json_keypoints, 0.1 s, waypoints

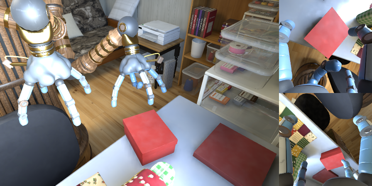R 647 -44 292, 0 0 -100, 0 100 0, 195, tips 0 -110 179, 109 0 179, 0 109 179, -109 0 179. L 729 257 201, 40 -14 -91, 85 -31 42, 48, tips 0 93 177, 116 0 176, 0 26 113, -117 0 175. Camera 1167 -206 704, -55 57 -61, 71 70 2
{"right": {"points": [647.6, -44.2, 412.5, 647.4, -152.1, 292.6, 647.3, 63.3, 292.3], "thumb": [0.0, -109.6, 178.9], "index": [109.4, 0.0, 179.0], "middle": [0.0, 109.4, 179.0], "ring": [-109.4, 0.0, 179.0]}, "left": {"points": [680.6, 274.0, 309.2, 757.5, 246.8, 215.0, 699.7, 267.5, 186.2], "thumb": [0.0, 93.1, 176.7], "index": [115.7, 0.2, 176.1], "middle": [0.0, 25.7, 113.4], "ring": [-117.2, 0.1, 175.0]}}

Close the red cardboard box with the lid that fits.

{"done": true}
